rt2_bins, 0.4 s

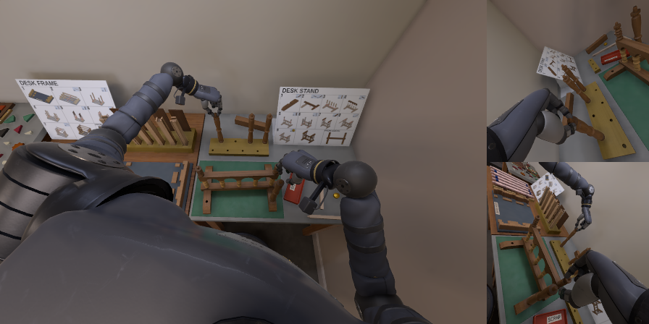R 361 16 294, 4 9 -100, 40 91 9, 10, tips 15 29 124, 15 65 126, 6 44 74, -10 40 66, -21 39 59. L 534 383 228, 4 -7 -100, -58 81 -8, 1, tips 15 -34 124, 16 -56 125, 7 -44 66, -9 -41 58, -21 -40 53. Base. Head 27 62. Camera 107 30 801, 42 22 -88, 46 -89 0

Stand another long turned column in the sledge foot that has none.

0 128 128 128 128 128 128 229 128 128 128 128 128 128 128 128 128 128 128 128 128 128 128 118 132 159 124 126 130 255 128 128 128 128 128 128 128 128 127 127 127 128 128 127 126 128 128 128 128 128
